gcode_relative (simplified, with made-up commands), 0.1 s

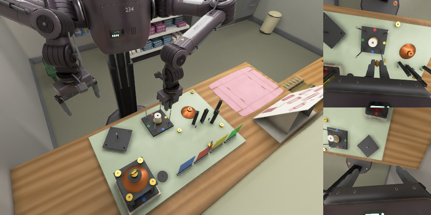R 402 -249 322, 0 0 -100, 41 -91 0, 110. L 447 96 189, 0 -1 -100, -19 98 -1, 12. Base. Camera 880 -174 818, -55 30 -78, 41 91 6

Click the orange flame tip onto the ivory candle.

T2 G91 G1 X-11.2 Y-8.6 Z-15.2 A0.0 B0.2 C-0.7 S0.1
